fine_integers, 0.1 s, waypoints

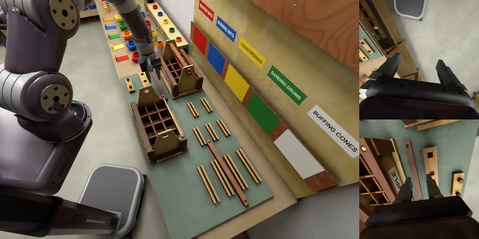R 481 -302 97, 3 -7 -100, -50 86 -7, 38. L 375 173 301, 0 0 -100, 0 100 0, 94. Base. Camera -134 -513 679, 55 7 -83, 13 -99 0
48096,-30242,9668,-8066,30223,-1119,3777,37545,17334,30059,4,31415,11,9400,0,0,0

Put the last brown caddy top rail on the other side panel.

51519,-30193,5268,-8049,30109,-1205,3777,37527,17332,30039,3,31419,3,9400,-19,-48,7
